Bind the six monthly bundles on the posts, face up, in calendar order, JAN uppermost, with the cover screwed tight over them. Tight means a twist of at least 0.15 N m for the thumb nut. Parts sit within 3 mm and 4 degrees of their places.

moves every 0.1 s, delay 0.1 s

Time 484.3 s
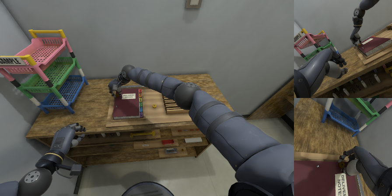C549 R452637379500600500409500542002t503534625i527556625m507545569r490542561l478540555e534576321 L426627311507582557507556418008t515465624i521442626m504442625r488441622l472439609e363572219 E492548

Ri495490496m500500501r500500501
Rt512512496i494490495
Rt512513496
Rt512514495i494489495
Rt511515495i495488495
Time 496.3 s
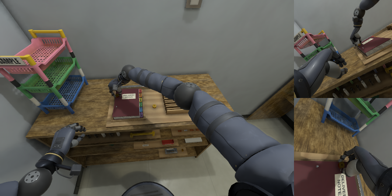C549 R452637379500600500409500542006t506531624i524560626m507545570r490542561l478540555e534576321 L426627311507582557507556418008t515465624i521442626m504442625r488441622l472439609e363572219 E492548

Rt513514495i495487494
Ri496486495
Rt511516495
Rt504500500i496501500
Rt502497499i498503499
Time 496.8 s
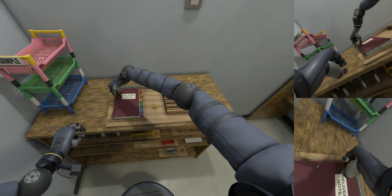C549 R452637379500600500409500542010t516529625i516563626m507545570r490542561l478540555e534576321 L426627311507582557507556418008t515465624i521442626m504442625r488441622l472439609e363572219 E492548

Rt500495499i499505499
Rt497497499i502503499
Rt492499500i508501500
Rt487504500i512497500
Rt486507500i513493500
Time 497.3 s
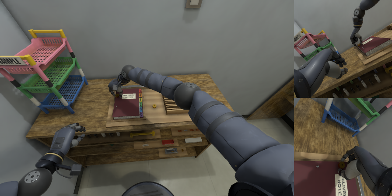C549 R452637379500600500409500542015t508525624i523567625m507545570r490542561l478540555e534576321 L426627311507582557507556418008t515465624i521442626m504442625r488441622l472439609e363572219 E492548

Rt492508500i508492500
Rt501510500i500490499
Rt509514499i494486497
Rt511515498i492485495
Rt513510499i494490496
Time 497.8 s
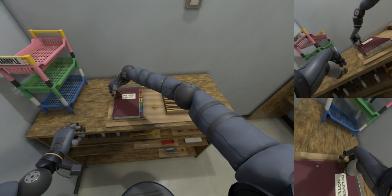C549 R452637379500600500409500542001t503534624i529556625m507545570r490542561l478540555e534576321 L426627311507582557507556418008t515465624i521442626m504442625r488441622l472439609e363572219 E492548

Rt513509498i494490496
Ri494490495
Rt513511496i494489495
Rt513513496i494489495
Rt513514495i494488495
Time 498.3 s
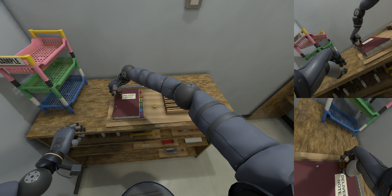C549 R452637379500600500409500542007t508531624i524560625m507545570r490542561l478540555e534576321 L426627311507582557507556418008t515465624i521442626m504442625r488441622l472439609e363572219 E492548

Ri495487495
Rt511516495i496486495
hold
Rt503499499i497502499
Rt501496499i499505499
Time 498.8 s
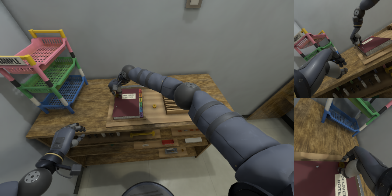C549 R452637379500600500409500542011t516529624i516563626m507545570r490542561l478540555e534576321 L426627311507582557507556418008t515465624i521442626m504442625r488441622l472439609e363572219 E492548

Rt499496499
Rt494498500i505502500
Rt489501500i511498500
Rt486505500i514494500
Rt489508500i510493500
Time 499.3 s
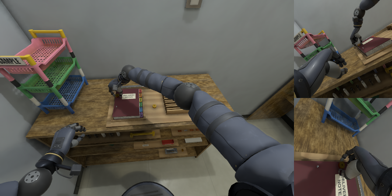C549 R452637379500600500409500542013t506527624i526565625m507545570r490542561l478540555e534576321 L426627311507582557507556418008t515465624i521442626m504442625r488441622l472439609e363572219 E492548

Rt497509500i503492500
Rt506513499i496488498
Rt511515498i492485496
Rt513510499i494489496
Ri494490496
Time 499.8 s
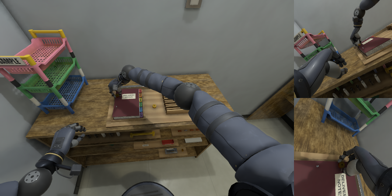C549 R452637379500600500409500542002t503534624i527557625m507545570r490542561l478540555e534576321 L426627311507582557507556418008t515465624i521442626m504442625r488441622l472439609e363572219 E492548

Rt513510498
Rt513511497i494489495
Rt513512496i494489495
Rt513513495i494488494
Rt512515495i495487494
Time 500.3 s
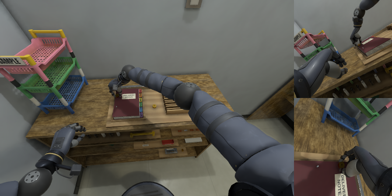C549 R452637379500600500409500542008t509530625i522561626m507545570r490542561l478540555e534576321 L426627311507582557507556418008t515465624i521442626m504442625r488441622l472439609e363572219 E492548

Ri496486495
Rt509516495i497485495
Rt503499500i496501500
Rt501496499i498503499
Rt500495499i500504499
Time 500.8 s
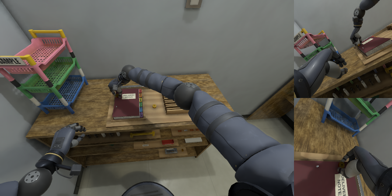C549 R452637379500600500409500542013t515527624i515564626m507545570r490542561l478540555e534576321 L426627311507582557507556418008t515465624i521442626m504442625r488441622l472439609e363572219 E492548

Rt497497500i503503500
Rt491500500i509501500
Rt486504500i513496500
Rt487507500i513493500
Rt493508500i506492500
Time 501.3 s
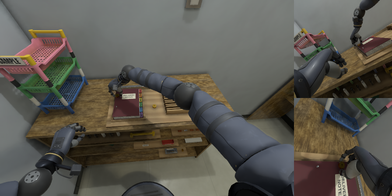C549 R452637379500600500409500542012t502528624i528563625m507545570r490542561l478540555e534576321 L426627311507582557507556418008t515465624i521442626m504442625r488441622l472439609e363572219 E492548

Rt503512499i498489498
Rt510515498i493486496
Rt512515497i493486495
Rt513510499i494490497
Rt513509498i494490496
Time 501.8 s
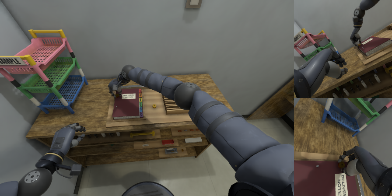C549 R452637379500600500409500542002t503534624i528557625m507545570r490542561l478540555e534576321 L426627311507582557507556418008t515465624i521442626m504442625r488441622l472439609e363572219 E492548

Rt513510497
Rt513512496i494489494
Rt513513496i494488495
Rt513514495i494488494
Ri495487495
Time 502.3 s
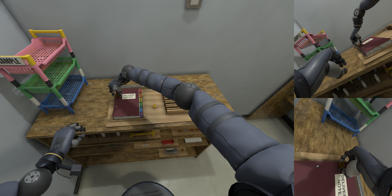C549 R452637379500600500409500542009t511529624i521561626m507545570r490542561l478540555e534576321 L426627311507582557507556418008t515465624i521442626m504442625r488441622l472439609e363572219 E492548

Rt510516495
hold
Rt501498500i499502500
Rt500495500i499505500
Rt498496500i501504500
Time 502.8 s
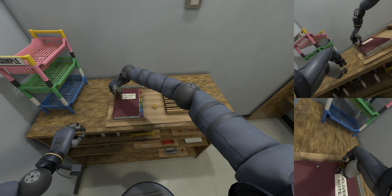C549 R452637379500600500409500542013t516527624i516565625m507545570r490542561l478540555e534576321 L426627311507582557507556418008t515465624i521442626m504442625r488441622l472439609e363572219 E492548

Rt493498500i506502500
Rt487502500i511498500
Rt485506500i513494500
Rt490508499i509493499
Rt500510499i502491499
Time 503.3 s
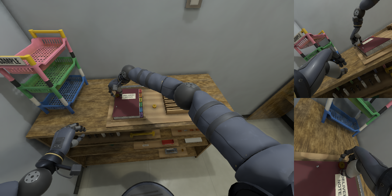C549 R452637379500600500409500542009t500530624i530562625m507545570r490542561l478540555e534576321 L426627311507582557507556418008t515465624i521442626m504442625r488441622l472439609e363572219 E492548

Rt508513498i495487497
Rt512515498i493485496
Rt513510499i494489496
Ri494490496
Rt513510498
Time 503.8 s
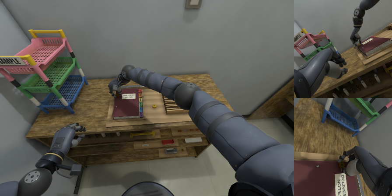C549 R452637379500600500409500542003t504533625i527557625m507545570r490542561l478540555e534576321 L426627311507582557507556418008t515465624i521442626m504442625r488441622l472439609e363572219 E492548

Rt513512497i494490495
Rt513513496i494489495
Rt513514495i494488494
Ri494487495
Rt511516494
